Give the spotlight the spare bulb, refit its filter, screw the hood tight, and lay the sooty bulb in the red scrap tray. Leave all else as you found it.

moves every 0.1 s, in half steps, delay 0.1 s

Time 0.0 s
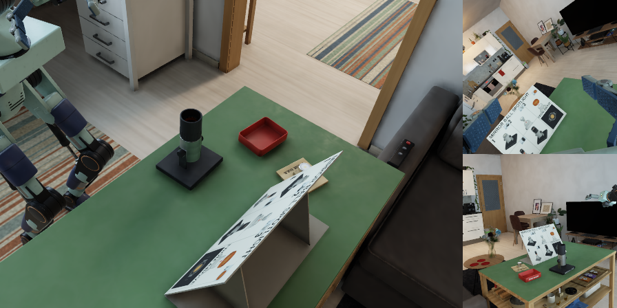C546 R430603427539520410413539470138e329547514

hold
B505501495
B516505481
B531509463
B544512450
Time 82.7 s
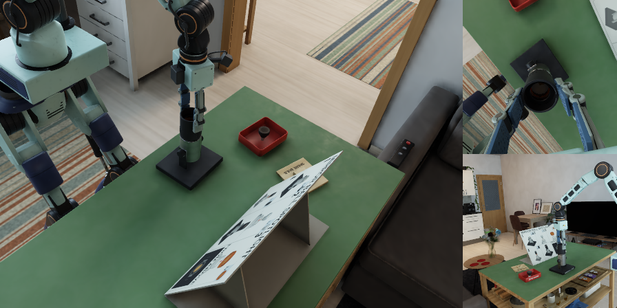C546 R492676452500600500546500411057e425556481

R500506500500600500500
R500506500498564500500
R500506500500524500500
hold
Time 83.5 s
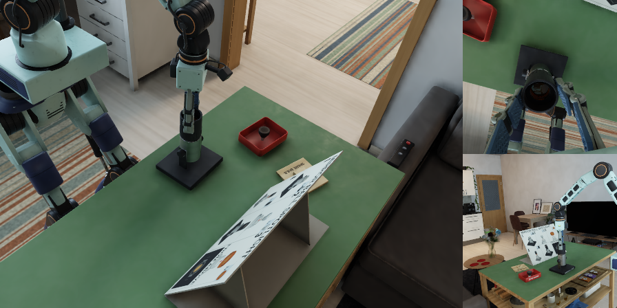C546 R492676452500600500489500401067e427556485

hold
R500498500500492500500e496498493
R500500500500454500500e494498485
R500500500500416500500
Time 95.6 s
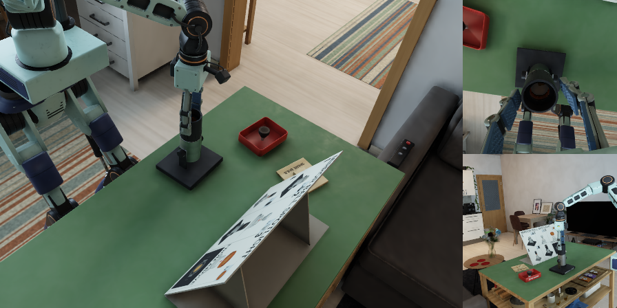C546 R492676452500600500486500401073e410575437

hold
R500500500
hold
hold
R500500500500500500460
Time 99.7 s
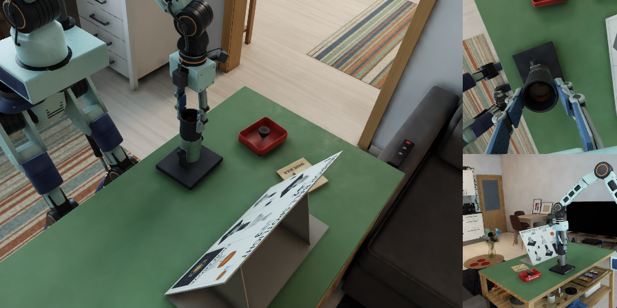C546 R492677452501600500570499429056e425556480

R500500498500606500500
R500500498500600500500
R500502498498564500500
R500500500498526500500
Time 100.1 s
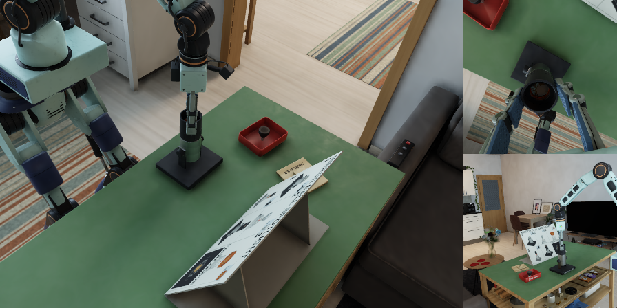C546 R492677452500600500496500400057e428557484

R500500498500510500500
hold
R500500500500504500533
hold
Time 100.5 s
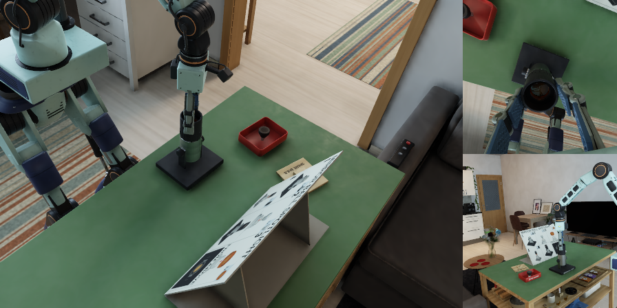C546 R492677452500600500492500400057e428557485

hold
R500500500
hold
hold
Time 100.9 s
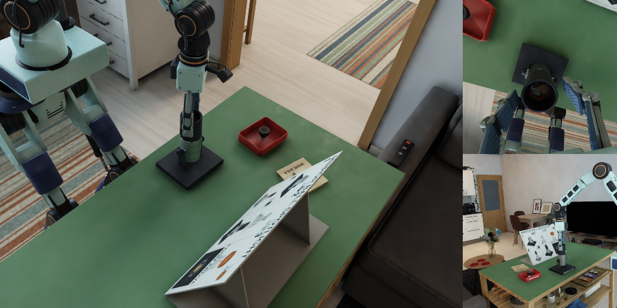C546 R492677452500600500490500400089e428557485

hold
hold
R500488500
R500476500
R500462500
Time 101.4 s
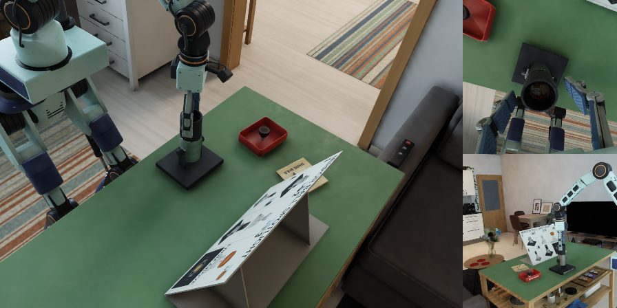C546 R492675452500600500490500401090e426556485

R500452500500500498500
R500434500501492494500
R500420502500482490500
R502408500501478485500
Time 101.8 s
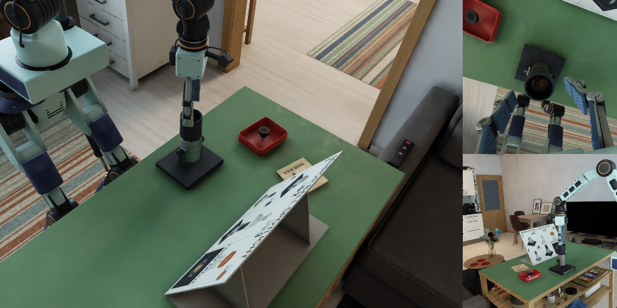C546 R492665452502600500492500400090e421553487

R500410500501478485500
R502426500502482489500
R502450501501488494500
R502476500
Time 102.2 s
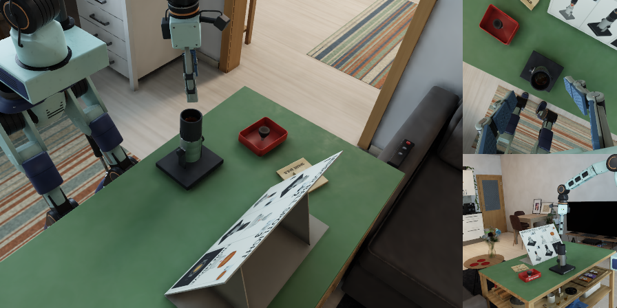C546 R492646452512599501508500400090e410548490

hold
R500500500500500500500
hold
hold
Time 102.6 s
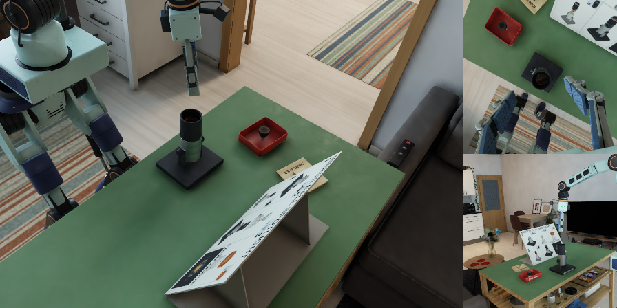C546 R492643452514599501510500401090e408548490

hold
hold
hold
hold
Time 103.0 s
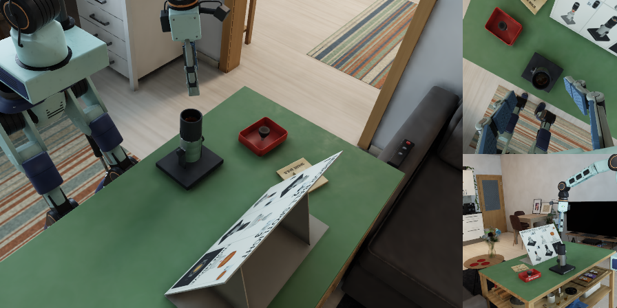C546 R492643452514599501511500401090e408548490

hold
hold
hold
hold
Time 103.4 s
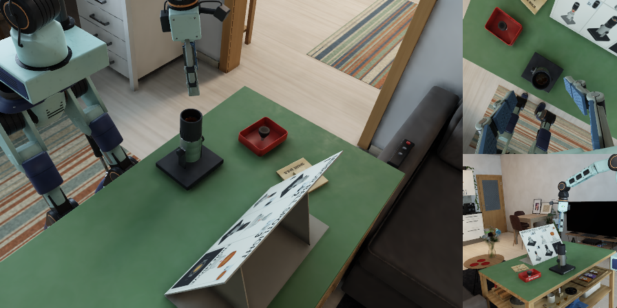C546 R492643452514599501510500401090e408548490

done
